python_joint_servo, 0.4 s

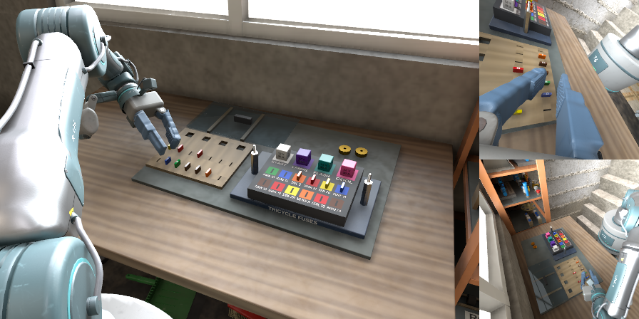R joints -36 71 54 -27 113 -36, 519 233 68, -39 -80 -44, -92 35 18, 24. Torso joints 144. Base. Camera -29 -254 559, 71 37 -60, 44 -90 -4
arm.servo_j([-0.636, 1.238, 0.948, -0.466, 1.971, -0.628])
arm.gripper.move(0.024)
torso.move(0.144)
base.move(0.000, 0.000, 0.000)

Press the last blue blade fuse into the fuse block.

arm.servo_j([-0.540, 1.232, 0.885, -0.226, 1.989, -0.449])
